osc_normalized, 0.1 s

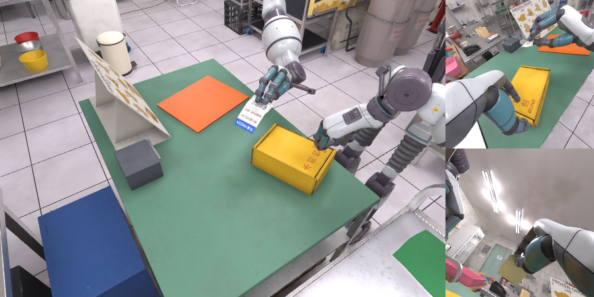R 604 -139 206, 88 39 -28, 26 10 96, 0, tips 22 50 152, 30 66 154, 6 65 154. L 497 59 133, -21 -14 -97, -91 40 13, 29, tips 21 -24 154, 22 -93 155, 9 -54 93. Base. Camera 1068 398 731, -35 -60 -72, -86 52 -1

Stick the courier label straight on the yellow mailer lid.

[-0.097, 0.095, -0.033, 0.000, -0.006, 0.014, 1.00, 0.000, 0.000, 0.000, 0.000, 0.000, 0.000, 0.000, 0.000, 0.000, 0.000, 0.000, 0.000, 0.000, 0.000, 0.000, 0.51, 0.000, 0.000, 0.000, 0.000, 0.000, 0.000, 0.000, 0.000, 0.000, 0.000, 0.000, 0.000]
